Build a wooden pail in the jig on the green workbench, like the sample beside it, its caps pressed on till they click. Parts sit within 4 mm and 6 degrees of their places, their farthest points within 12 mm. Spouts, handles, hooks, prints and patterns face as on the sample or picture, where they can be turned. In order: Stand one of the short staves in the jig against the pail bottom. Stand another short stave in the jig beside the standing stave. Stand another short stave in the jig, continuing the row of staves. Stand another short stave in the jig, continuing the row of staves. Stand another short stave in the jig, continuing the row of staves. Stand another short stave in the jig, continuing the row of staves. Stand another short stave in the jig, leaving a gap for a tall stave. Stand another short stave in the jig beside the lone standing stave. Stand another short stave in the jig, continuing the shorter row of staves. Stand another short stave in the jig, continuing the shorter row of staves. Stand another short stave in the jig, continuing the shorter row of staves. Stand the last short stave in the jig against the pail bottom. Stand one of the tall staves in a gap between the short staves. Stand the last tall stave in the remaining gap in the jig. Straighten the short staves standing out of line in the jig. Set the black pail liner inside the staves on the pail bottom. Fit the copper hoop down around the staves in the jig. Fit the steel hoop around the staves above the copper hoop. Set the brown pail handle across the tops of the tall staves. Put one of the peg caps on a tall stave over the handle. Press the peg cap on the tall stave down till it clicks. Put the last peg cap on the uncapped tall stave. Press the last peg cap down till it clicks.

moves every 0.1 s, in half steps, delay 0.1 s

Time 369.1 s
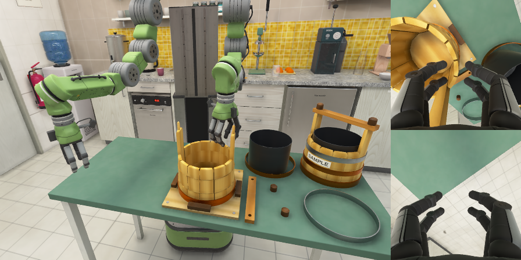C525 R395602408500600500566500424049t518467646i518532646m482532646r482468646e426542479 L524597433500600500580500560033t519525646i518475647m482475646r482525647e541558504

hold
hold
L502514502498500502500
L502528502
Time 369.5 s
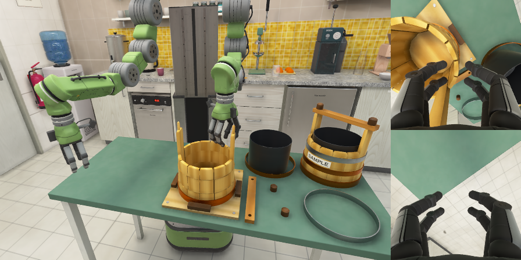C525 R395602408500600500566500424049t518467646i518532646m482532646r482468646e426542479 L524597433501600500580499560033t519525646i518475647m482475646r482525647e541557504

L502534502
L502532502
L502520500
L500506502
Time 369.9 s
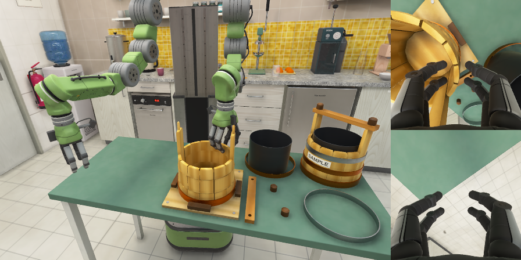C525 R395602408500600500566500424049t518467646i518532646m482532646r482468646e426542479 L524604432500600500580500560033t519525646i518475647m482475646r482525647e541560505

hold
hold
Lt500498500i500503500m500503500r500497500
Lt500496500i500505500m500505500r500495500
Li500505500r500495500
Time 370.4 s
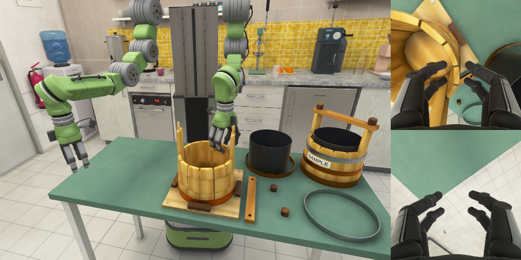C525 R395602408500600500566500424049t518467646i518532646m482532646r482468646e426542479 L524604432500600500580500560033t519524646i518476647m482475646r482525647e541561505

Lt500496500i500505500m500505500r500495500
Lt500496500i500505500m500505500r500495500
Lt500496500i500505500m500505500r500495500
Lt500496500i500505500m500505500r500495500
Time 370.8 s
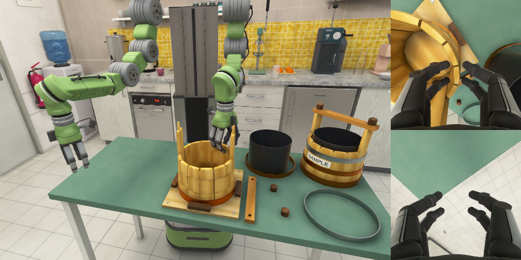C525 R395602408500600500566500424049t518467646i518532646m482532646r482468646e426542479 L524604432500600500580500560022t519519646i518481647m482481646r482519647e541561505

Lt500496500i500505500m500505500r500495500
Lt500496500i500505500m500505500r500495500
Lt500496501i500505500m500505500r500495500
Lt500496501i500506500m500505500r500495500
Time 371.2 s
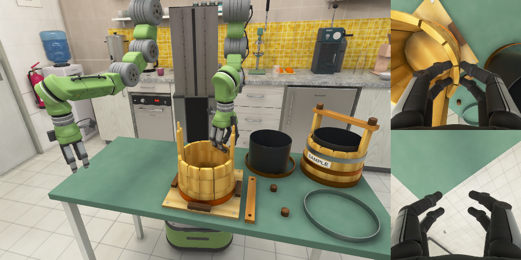C525 R395602408500600500566500424049t518467646i518532646m482532646r482468646e426542479 L524604432500600500580500560011t519514646i518487647m482486647r482514647e541561505

Lt500497499i500507498m500506498r500494498
Lt500488493i500520490m500519490r500480490
Lt500479488i500531481m500530482r500469481
Lt500477486i500534478m500533479r500466478
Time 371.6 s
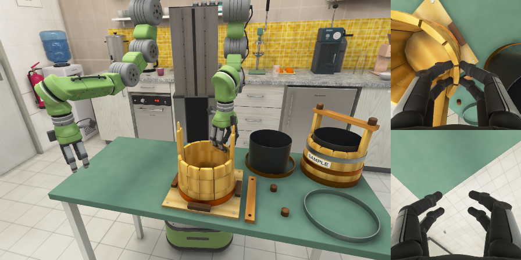C525 R395602408500600500566500424049t518467646i518532646m482532646r482468646e426542479 L524604432500600500580500560007t519513647i518489647m482489647r482512647e541561505

L502498502498502500500t499478487i500532479m500532480r500467479
Lt499478488r500467480
L502498502500502498500
L502498502500502498500i500532480
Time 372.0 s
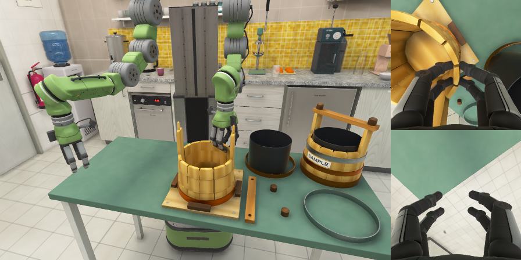C525 R395602408500600500566500424049t518467646i518532646m482532646r482468646e426542479 L524604432500600499580501560005t519511645i518490646m482490646r482511646e541561506

L502500502
L502502502500500502500
hold
hold
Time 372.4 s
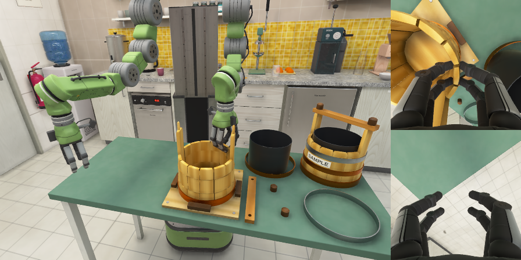C525 R395602408500600500566500424049t518467646i518532646m482532646r482468646e426542479 L524604432500600499581501559005t519511645i518490646m482490646r482511646e541561506

hold
Lt500489495i500518492m500517492r500482492
Lt500499500i500501500m500501500r500499500
Lt500501500i500499500m500499500r500501500
Lt500501500i500499500m500499500r500501500
Lt500502499i500499499m500499499r500501499
Lt500502499i500498499m500498499r500502499
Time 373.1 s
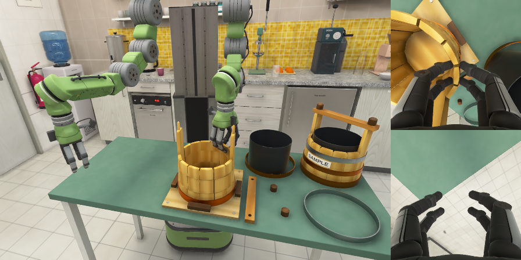C525 R395602408500600500566500424049t518467646i518532646m482532646r482468646e426542479 L524604432500600499581501559010t519514646i518488647m482487646r482513647e541561506

Lt500510500i500489500m500490500r500510500
Lt500511501i500486500m500487500r500513500
Lt500508502i500489501m500490501r500510501
Li500495500
Lt500501500
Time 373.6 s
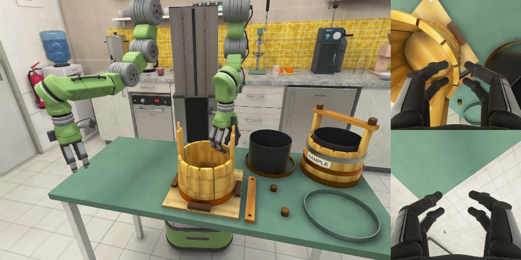C525 R395602408500600500566500424049t518467646i518532646m482532646r482468646e426542479 L524605432500600499581501559032t519524646i518476646m482476646r482524646e541561506

hold
R502494502500492500500 L500492502
R502486502500478500500 L500476502
R505472503500458500500 L501460504
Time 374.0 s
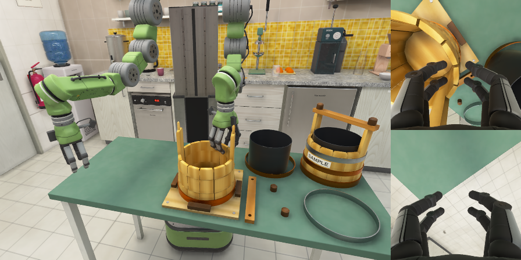C525 R395601408500600500567500426049t518467646i518532646m482532646r482468646e426542479 L524604432500600499581501559034t519525646i518475646m482475647r482525647e541561506

R507462505500438500500 L503448505
R507454505500426500500 L506450517e501470504
R507452505500420500500 L508460535e505470523
R509450504500418500500 L510470553502500500500e509472543
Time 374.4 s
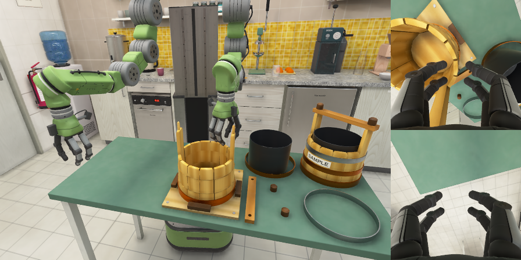C525 R396595408500600500591500459049t518467646i518532646m482532646r482468646e426541479 L524595433500600499581501559034t519525646i518475646m482475647r482525647e541557506

R509450504500418500500 L512476563e512472553
R507450505500418500500 L511482559e511474551
R507450503500416500500 L508488543e508480537
R507452503502416500500 L505494523
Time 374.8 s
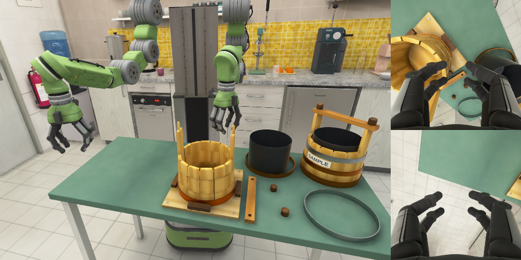C525 R397584408500600499598500517049t518467646i518532646m482532646r482468646e426539478 L526589445500600499581501559034t519525646i518475646m482475647r482525647e544551516

R509450502500418500500
R509450502500418500500e502466498 L500498502
R507452503500418500500e502452502
R507450505500418500500e502450502
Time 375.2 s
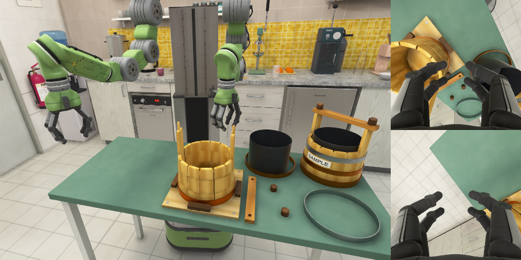C525 R399574408500600499571500571049t518467646i518532646m482532646r482468646e426535477 L527588448500600500581500559034t519525646i518475646m482475647r482525647e544550519

R508452507500422500500e502456500
R508460507500432500500e502462500
R505470503500450500500e502472500 L502500502
R502482502500470500500e502482498
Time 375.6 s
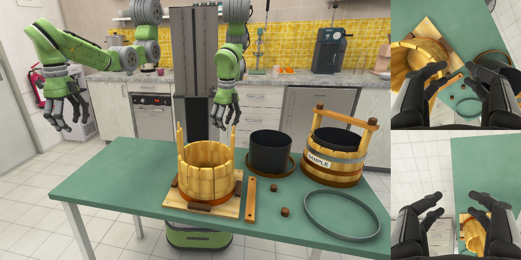C525 R400565409500600499522501597049t518467646i518532646m482532646r482468646e427526478 L527588448500600500581500559034t519525646i518475646m482475647r482525647e544550519

hold
hold
hold
R501498504500500500500
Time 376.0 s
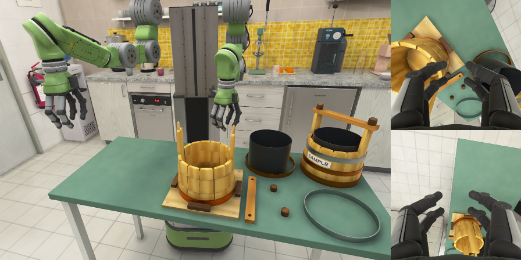C525 R400563409500600499509501600049t518467646i518532646m482532646r482468646e427523478 L527589448500600500581500559034t519525646i518475646m482475647r482525647e544550519

B500502499
B497511495
B494523490
L507500503500500500500 B490535485
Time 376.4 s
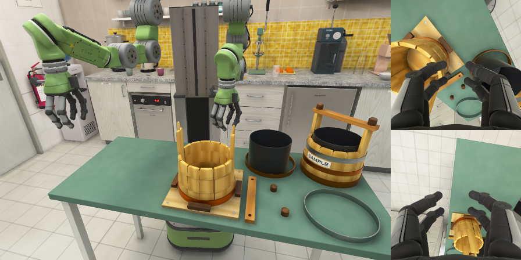C525 R400563410501600500510500600049t518467646i518532646m482532646r482468646e428523479 L527588448500600500581500558034t519525646i518475646m482475647r482525647e546550519

B487545482
B485553479
L509498504 B484559476
B484561474
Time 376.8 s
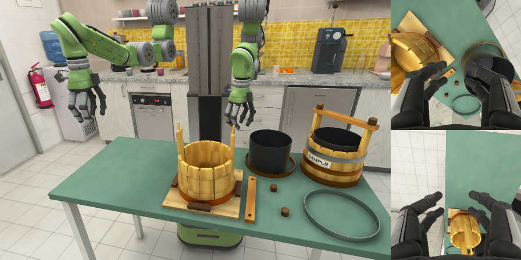C525 R415562420500600499515500599049t518467646i518532646m482532646r482468646e443523486 L543588451500600500584500554034t519525646i518475646m482475647r482525647e563550521

B483561474
B484558476
B486553478
B488546481
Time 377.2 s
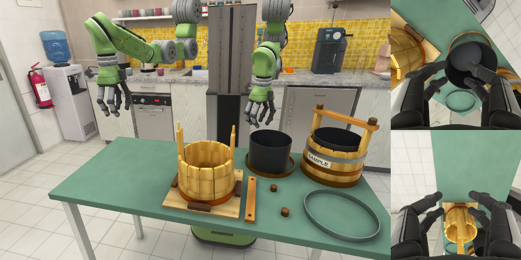C525 R432562431500600500523500597049t518467646i518532646m482532646r482468646e465523495 L562588452500600500588500547034t519525646i518475646m482475647r482525647e587550520

B490535485
B493524490
B497512495
hold
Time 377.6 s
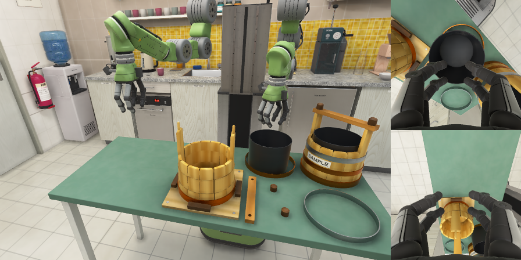C525 R442562436500600499527501596049t518467646i518532646m482532646r482468646e479523499 L574588452500600500590500544034t519525646i518475646m482475647r482525647e602550519

hold
hold
hold
hold
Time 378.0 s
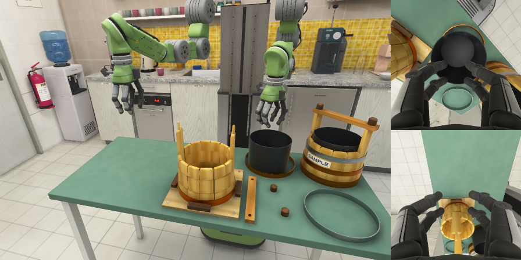C525 R440563436501600500527500596049t518467646i518532646m482532646r482468646e479523499 L571588452501600500590499544034t519525646i518475646m482475647r482525647e602550519

hold
hold
hold
hold
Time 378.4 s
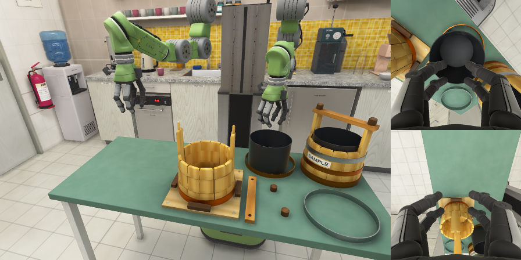C525 R441562436500600499527501596049t518467646i518532646m482532646r482468646e479523499 L573588452500600500590500544034t519525646i518475646m482475647r482525647e602550519

L498512500
L500528502e501508504
L500538502e503510505
L503538503
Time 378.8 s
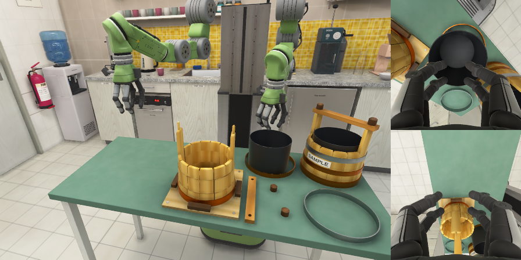C525 R441563436500600500527500596049t518467646i518532646m482532646r482468646e479523499 L572592452501600500590499544034t519525646i518475646m482475647r482525647e603551519

L502524502
hold
hold
hold
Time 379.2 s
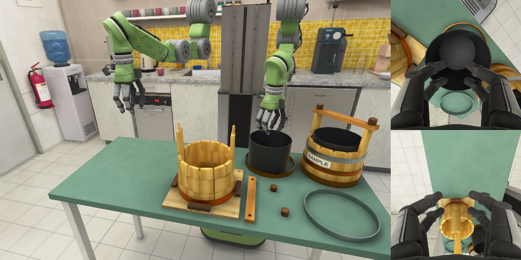C525 R441563436500600500527500596049t518467646i518532646m482532646r482468646e479524499 L572597452500600500590500544034t519525646i518475646m482475647r482525647e603553520

hold
hold
L503500503
hold
hold
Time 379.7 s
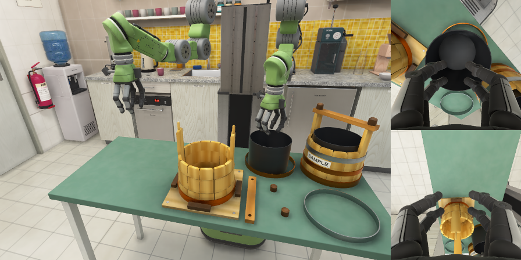C525 R441563436500600500527500596049t518467646i518532646m482532646r482468646e479524499 L572597452500600500590500544034t519525646i518475646m482475647r482525647e603553520

hold
Lt500504501i500496501m500496501r500504501
Lt500523503i500476503m500476503r500523503
Lt500550497i500448497m500448497r500550497
Lt500564485i500436487m500437487r500567484
Lt500552480i500443479m500443479r500556480
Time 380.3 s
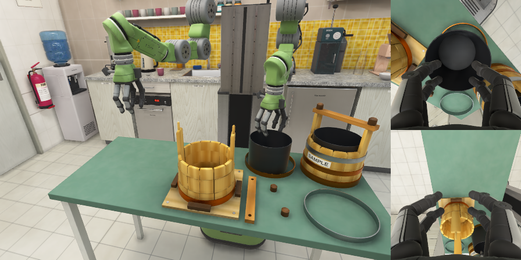C525 R441563436500600500527500596049t518467646i518532646m482532646r482468646e479524499 L572597452500600500590500544076t519547649i518455650m482455650r482545650e603553520

Lt500531482r500535481
hold
Lt500506494m500495495
Lt500506494
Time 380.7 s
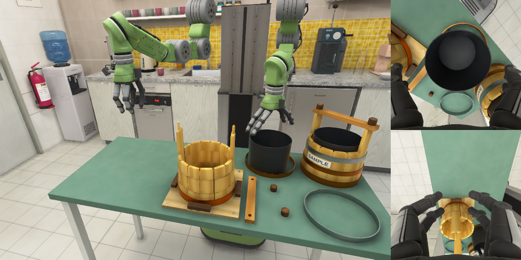C525 R441563436500600500527500596049t518467646i518532646m482532646r482468646e479524499 L572597452500600500590500544126t519595633i518400630m482399630r482600630e603553520

hold
hold
L507516503
L511536502
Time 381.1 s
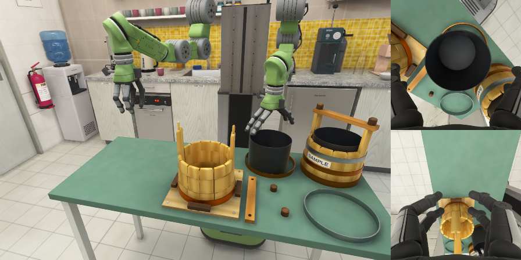C525 R441563436500600500527500596049t518467646i518532646m482532646r482468646e479524499 L572597452500600500590500544126t519601627i518398629m482400630r482601630e603553520

L511546502
L506546501
L504540501
L502530502
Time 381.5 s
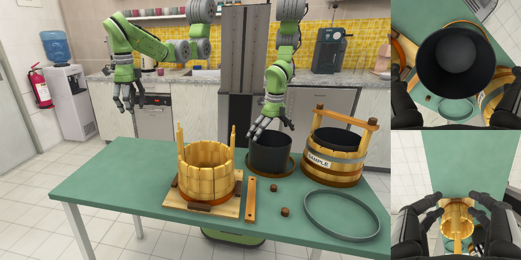C525 R441563436500600499527500596049t518467646i518532646m482532646r482468646e479524499 L574605452500600500590500544126t519601627i518398629m482400630r482601630e604556522

L500516502
hold
hold
hold
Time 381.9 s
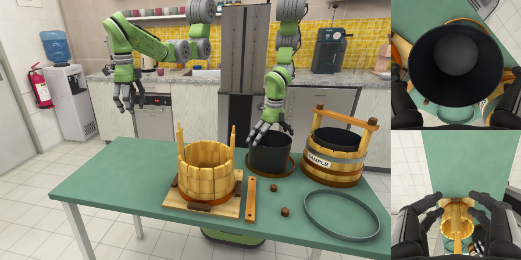C525 R441563436500600499527500596049t518467646i518532646m482532646r482468646e479524499 L574610452500600500590500544126t519601627i518398629m482400630r482601630e604557522

Lt500495504i500505503m500506503r500494503
L502500502
Li500505503m500506503r500494503
Lt500495504i500506503m500505503r500495503
Lt500494505i500506503m500506504r500494504
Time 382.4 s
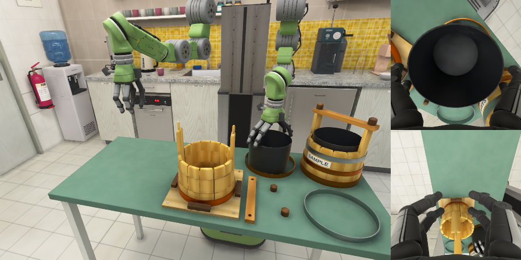C525 R441563436500600500527500596049t518467646i518532646m482532646r482468646e479524499 L574610452500600500590500544126t519597631i518403632m482407634r482593634e604557522

Li500505503
Lt500495504i500505504m500505504r500495504
Lt500495504i500505504m500499499r500501500
Lt500495504i500505504
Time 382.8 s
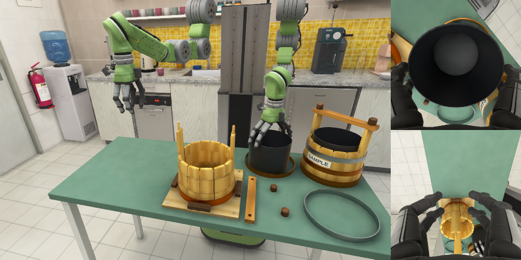C525 R441563436500600499527500596049t518467646i518532646m482532646r482468646e479524499 L574610452500600500590500544126t519590636i518410636m482410637r482590637e604557522

Lt500499501i500502501m500502502r500497502
Lt500497501i500507503m500509505r500492504
Lt500493503i500512506m500513508r500487507
Lt500491504i500515507m500515507r500485507
Lm500513506
R498496509 L502488502i500513506
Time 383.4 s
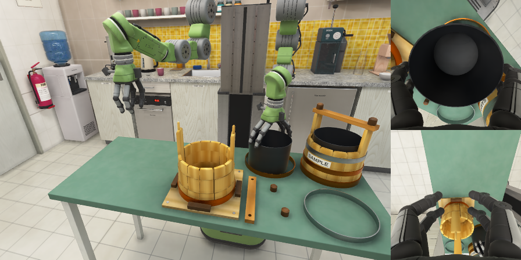C525 R441563436500600499527500596049t518467646i518532646m482532646r482468646e479524499 L574609452500600500590500544126t519588637i518412638m482412638r482588638e604557522

R488494519500502500500e496490511 L502464502
R473494535500506500500e494484520 L493442506
R458496552500508500500e490486529 L479432515
R447498567500510500500 L455436528
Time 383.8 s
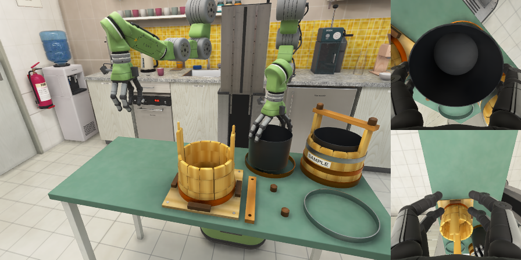C525 R437562441500600499529500596049t518467646i518532646m482532646r482468646e479522502 L573602453500600500590500544126t519588637i518412638m482412638r482588638e604555522

R439498575500512500500 L426448543
R435500578500512500500 L401458555500498500500
R436500580500512500500 L388460559e483474479
R435498578500512502500 L384460560500496502500e474464475
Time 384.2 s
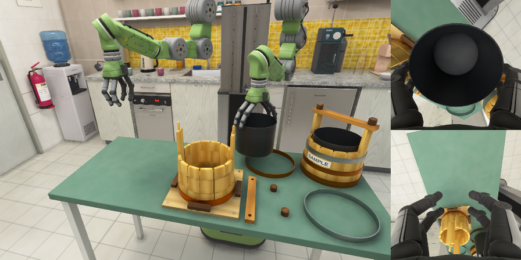C525 R424562456501600499537501593049t518467646i518532646m482532646r482468646e475522509 L556591462501600499589500545126t519588637i518412638m482412638r482588638e603552520

R437498577502512502500 L386460560502494502500t499492504m500511505r500485507e463458473
R438498579502512502500 L384458558501490504500e449458472
R438498579500512500500 L383456554501484504500e437460473
R438498579500512500500 L380456551500478502500e425460474
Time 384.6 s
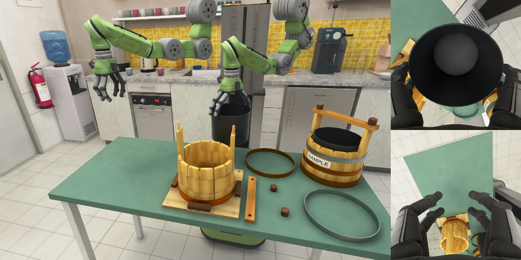C525 R410562473500600500545500589049t518467646i518532646m482532646r482468646e470522516 L531583474501600499587500550126t519588637i518412638m482412637r482588638e595543514

R437498577500512502500 L379456547500474502500e415462476
R444498570502512502500 L383456538501470504500
R455498557502510502500 L393456526501468504500
R470496539500506502500 L419460504501476504500
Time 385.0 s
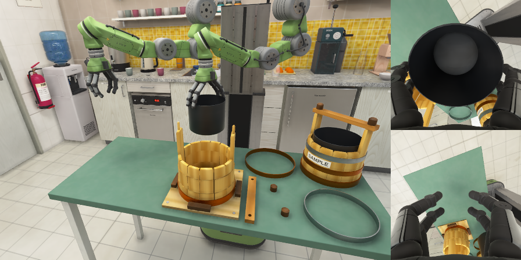C525 R397562488501600500553500585049t518467646i518532646m482532646r482468646e463522521 L506574483501600499575500566126t518588637i518412637m482412637r482588638e577535510

R487496523 L454468477500488502500
R498498511500502500500 L496478446500502502500
L533484419501516504500e510476473
R504496501 L560490403498524502500e528478471
